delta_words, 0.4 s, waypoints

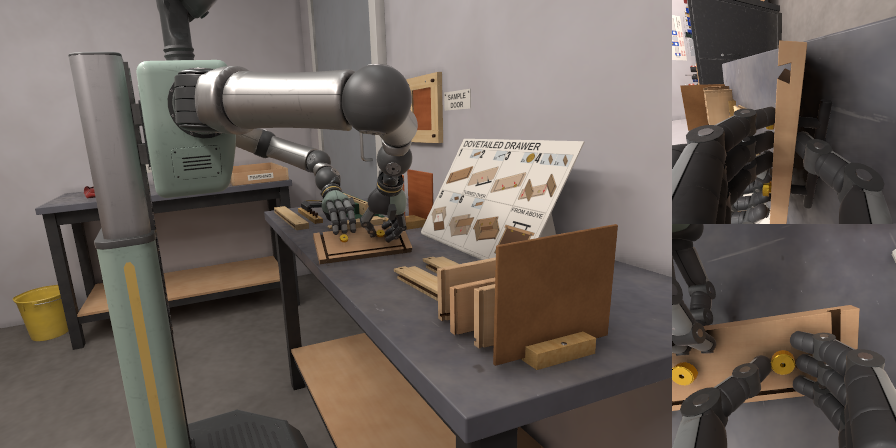R 96 281 1104, -11 83 55, 99 4 14, 21, tips 0 -20 146, 23 15 145, 0 19 146, -23 14 146. L 0 285 1130, 15 50 -85, -9 86 49, 12, tips 0 16 145, 23 -14 146, 0 -14 146, -23 -13 146. Base. Camera 1141, -2 22 97, 100 7 0

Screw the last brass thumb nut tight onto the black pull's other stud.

R right 0 ccw 1 tipright 1 open 7t500496500i500506500m500503500r500506500 L right 0 tipaway 0 close 12t500481492i500510496m500511495r500511495 B500500500
